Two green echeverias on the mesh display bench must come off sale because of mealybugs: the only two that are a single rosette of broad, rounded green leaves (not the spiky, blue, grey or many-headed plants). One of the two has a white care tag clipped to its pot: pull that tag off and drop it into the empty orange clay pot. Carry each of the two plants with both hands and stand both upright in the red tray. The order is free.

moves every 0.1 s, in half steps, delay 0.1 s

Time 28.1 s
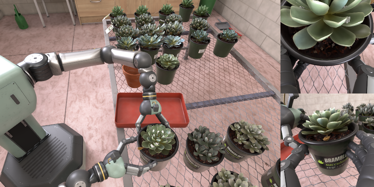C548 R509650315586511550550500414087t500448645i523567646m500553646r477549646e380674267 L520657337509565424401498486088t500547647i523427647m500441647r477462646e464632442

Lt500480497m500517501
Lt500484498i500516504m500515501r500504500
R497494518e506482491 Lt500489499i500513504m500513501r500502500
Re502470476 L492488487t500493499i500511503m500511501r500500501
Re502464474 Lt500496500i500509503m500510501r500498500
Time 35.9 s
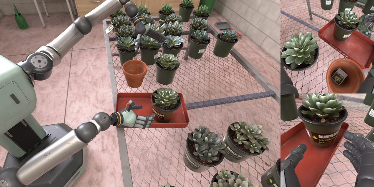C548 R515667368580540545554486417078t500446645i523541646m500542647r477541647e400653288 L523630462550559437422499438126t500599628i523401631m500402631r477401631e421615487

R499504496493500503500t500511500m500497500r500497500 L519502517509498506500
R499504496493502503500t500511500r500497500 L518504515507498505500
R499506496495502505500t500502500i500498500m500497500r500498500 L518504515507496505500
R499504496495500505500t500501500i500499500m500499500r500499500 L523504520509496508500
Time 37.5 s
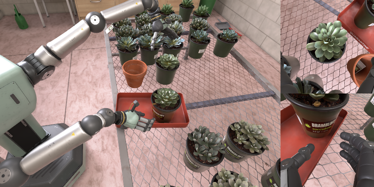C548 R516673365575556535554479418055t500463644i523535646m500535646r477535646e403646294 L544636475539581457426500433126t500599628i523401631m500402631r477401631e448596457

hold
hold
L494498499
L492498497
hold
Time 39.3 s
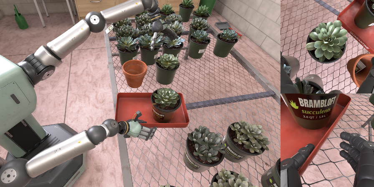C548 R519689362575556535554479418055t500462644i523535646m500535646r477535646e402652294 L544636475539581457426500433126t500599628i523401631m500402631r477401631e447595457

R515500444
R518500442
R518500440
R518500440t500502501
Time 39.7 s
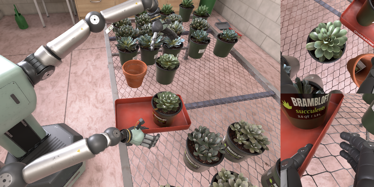C548 R523689351575556535554479418056t500461645i523535646m500535646r477535646e401651291 L544636475539581457426500433126t500599628i523401631m500402631r477401631e447595457

R518498440
R518498440
R515498448t500504500e502482498
R512498455
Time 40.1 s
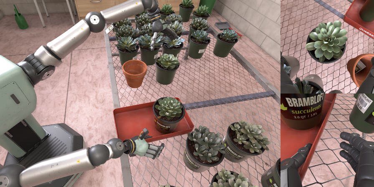C548 R527689339575556535554479418057t500461645i523535646m500535646r477535646e401649289 L544636475539581457426500433126t500599628i523401631m500402631r477401631e447595457

R507498471
R500498486t500504499
hold
Rt500504499
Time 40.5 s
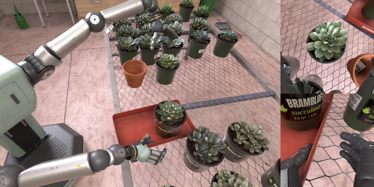C548 R528689334575556535554479418055t500462645i523535646m500535646r477535646e401647288 L544636475539581457426500433126t500599628i523401631m500402631r477401631e447595457

hold
hold
hold
hold
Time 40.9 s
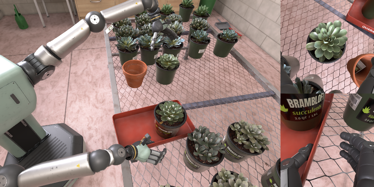C548 R528689334575556535554479418054t500463645i523535646m500535646r477535646e401647288 L544636475539581457426500433126t500599628i523401631m500402631r477401631e447595457

R498494500 L496498497
R495480503 L499508494
R495464507t500501500i500502500m500502500r500502500 L502520490
R492450511 L506530489
R487440518t500498500i500501500m500501500r500501500 L508536487
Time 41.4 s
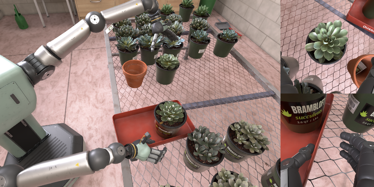C548 R528685334575556535554479418054t500464645i523536646m500536646r477536646e401646288 L544638474539581457426500433126t500599628i523401631m500402631r477401631e447596457

R470442532502494498500t500494500i500504500m500504500r500504500 L509540485
R450452546505490497500t500497500i500501500m500501500r500501500e489502468 L506536487
R434454556507488495500t500495500i500504500m500504500r500504500e483512459 L506536487
R427458559507486495500t500493500i500506500m500506500r500506500e484516465 L506534487
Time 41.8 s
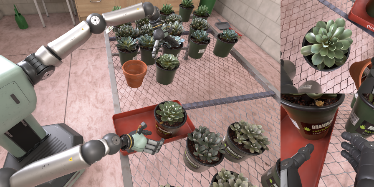C548 R522674341575554538556479420059t500461645i523538646m500538646r477538646e400644283 L547647472539581457426500433126t500599628i523401631m500402631r477401631e447599459

R427460561507486495500t500490500i500509500m500509500r500509500 L504532488
R427458563509486495500t500488500i500511500m500511500r500511500e488536490 L503532492
R429460561509486495500t500488500i500512500m500512500r500512500e490534496 L503528492
R427460563509484495500t500487500i500512500m500512500r500512500e492524497 L503528492
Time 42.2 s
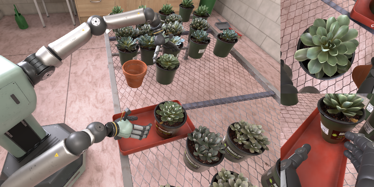C548 R506665355572549548563481425076t500453645i523547646m500547647r477547647e396649276 L549655470539581457426500433126t500599628i523401631m500402631r477401631e448602461

R427458561509484495500t500487500i500511500m500511500r500512500e494514497 L501522492
R429458561509486495500t500487500i500511500m500511500r500511500e498510502 L501520492
R427460563507486495500t500488500i500511500m500511500r500511500e499508504 L501518492
R431462560507486495500t500490501i500511500m500511500r500511500e501508506 L501516494
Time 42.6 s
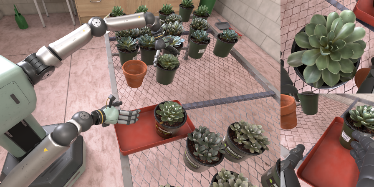C548 R491656370568543559570483431105t500438645i523561647m500561647r477561647e395653275 L550661468539581457426500433126t500599628i523401631m500402631r477401631e448604462

R441466549507488495500t500488499i500511499m500511499r500511499e501506506 L501510496
R453474537507490497500t500490497i500511497m500511497r500511497 L499508496
R474484520t500487494i500511495m500511495r500510495
R491494507t500487492i500511493m500511493r500511493 L496500497
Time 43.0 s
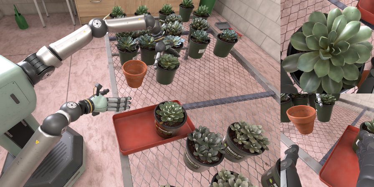C548 R478649381564538567576484437126t500425645i523575646m500575646r477576646e395654276 L551664467539581457426500433126t500599628i523401631m500402631r477401631e448606462

Rt500486491i500512492m500511492r500511492
R498498500t500488491i500510492m500510492r500511492 Lt500498502i500501500r500502501
Rt500491494i500507495 Lt500494505i500505503m500500501r500506503
Rr500504497 Lt500491507i500508505m500500501r500509505
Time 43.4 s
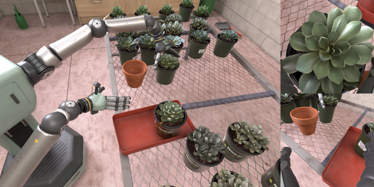C548 R477649382564538567576484437126t500412636i523588637m500588638r477588637e395654277 L551665467539581457426500433126t500599628i523402631m500402631r477402631e448606463

Rm500502499 Lt500489509i500511507m500501500r500510507
Lt500488509i500511508m500498499r500511508
Lt500488508i500510507m500498498r500511508
Lt500499500i500510506r500501500
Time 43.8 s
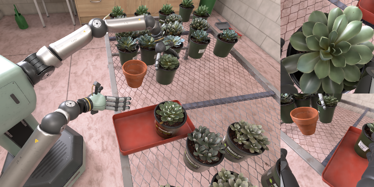C548 R477649382564538567576484437126t500406633i523592635m500592635r477592635e395654277 L551665467539581457426500433126t500590636i523412638m500401631r477412638e448606463

Lt500501499m500499499
Li500503502
Lt500489506i500503501m500503502r500507504
Lt500480510i500507503m500507505r500511506
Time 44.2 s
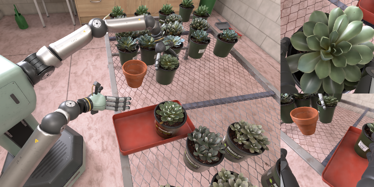C548 R477649382564538567576484437126t500406633i523592635m500592635r477592635e395654277 L551665467539581457426500433126t500591635i523419643m500399629r477413638e448606463

Lt500474512i500510504m500509507r500513507
Li500511504m500507505
Lm500504503
hold
Lm500502502
hold
